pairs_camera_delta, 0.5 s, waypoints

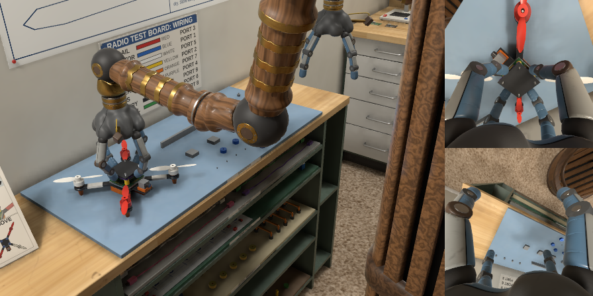R 343 -269 1546, 4 87 49, -83 30 -47, 195, tips 0 -110 179, 109 0 179, 0 109 179, -109 0 179. L -257 50 1269, 4 87 49, -55 43 -72, 65, tips 0 43 179, 43 0 178, 0 -42 179, -42 0 179. Base. Camera 1598, -3 -87 -49

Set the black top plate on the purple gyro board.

R: position x=+0 y=+0 z=+0 | L: position x=+0 y=+1 z=+1 grip=+13 thumb thumb_x=+0 thumb_y=+5 thumb_z=+0 index index_x=+6 index_y=+0 index_z=+0 middle middle_x=+0 middle_y=-8 middle_z=+0 ring ring_x=-8 ring_y=+0 ring_z=+0 | base forward=+0 left=+0 turn_left=+0.0
